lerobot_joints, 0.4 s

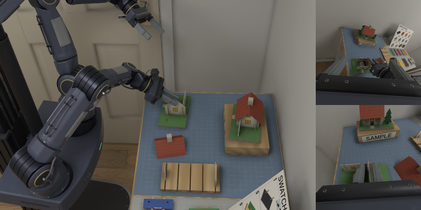R joints -57 69 13 79 89 -64 118, 441 269 897, 82 4 -57, 5 -100 0, 19. L joints 2 -16 -52 106 40 70 106, 334 433 1094, 76 -43 -48, -22 -87 43, 110. Torso joints 456. Base. Camera 697 -864 2136, -19 65 -74, 97 22 -6
{"right_j1.pos": -57.5, "right_j2.pos": 69.4, "right_j3.pos": 13.2, "right_j4.pos": 79.4, "right_j5.pos": 89.0, "right_j6.pos": -64.2, "right_j7.pos": 117.7, "right_grip.pos": 17, "left_j1.pos": 1.7, "left_j2.pos": -15.8, "left_j3.pos": -51.8, "left_j4.pos": 105.6, "left_j5.pos": 40.3, "left_j6.pos": 69.9, "left_j7.pos": 106.0, "left_grip.pos": 100, "t1.pos": 455.8, "forward.pos": 0.0, "left.pos": 0.0, "turn_left.pos": 0.0}

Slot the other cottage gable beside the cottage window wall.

{"right_j1.pos": -50.9, "right_j2.pos": 58.1, "right_j3.pos": 13.1, "right_j4.pos": 91.1, "right_j5.pos": 81.9, "right_j6.pos": -54.0, "right_j7.pos": 115.3, "right_grip.pos": 20, "left_j1.pos": 1.7, "left_j2.pos": -15.9, "left_j3.pos": -51.8, "left_j4.pos": 105.6, "left_j5.pos": 40.3, "left_j6.pos": 69.8, "left_j7.pos": 106.0, "left_grip.pos": 100, "t1.pos": 455.9, "forward.pos": 0.0, "left.pos": -0.2, "turn_left.pos": 0.0}
